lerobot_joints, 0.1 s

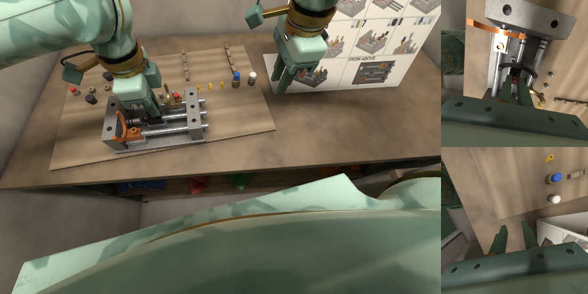R joints 120 56 -99 126 135 -107 20, 415 -223 968, 0 1 -100, 99 -11 0, 30. L joints 100 28 -84 112 129 -116 27, 444 80 931, 0 -1 -100, 99 -11 0, 13. Torso joints 242. Base. Camera 165 -15 1253, 39 -10 -91, -25 -97 0
{"right_j1.pos": 119.7, "right_j2.pos": 56.0, "right_j3.pos": -98.9, "right_j4.pos": 126.3, "right_j5.pos": 135.4, "right_j6.pos": -107.3, "right_j7.pos": 19.9, "right_grip.pos": 28, "left_j1.pos": 100.3, "left_j2.pos": 28.2, "left_j3.pos": -84.4, "left_j4.pos": 112.1, "left_j5.pos": 128.9, "left_j6.pos": -116.3, "left_j7.pos": 26.7, "left_grip.pos": 11, "t1.pos": 242.3, "forward.pos": 0.0, "left.pos": 0.0, "turn_left.pos": 0.0}

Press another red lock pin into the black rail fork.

{"right_j1.pos": 119.7, "right_j2.pos": 55.9, "right_j3.pos": -98.9, "right_j4.pos": 126.1, "right_j5.pos": 135.5, "right_j6.pos": -107.4, "right_j7.pos": 19.8, "right_grip.pos": 28, "left_j1.pos": 99.0, "left_j2.pos": 28.2, "left_j3.pos": -84.6, "left_j4.pos": 112.1, "left_j5.pos": 127.4, "left_j6.pos": -115.8, "left_j7.pos": 26.2, "left_grip.pos": 0, "t1.pos": 241.9, "forward.pos": 0.0, "left.pos": 0.1, "turn_left.pos": 0.0}
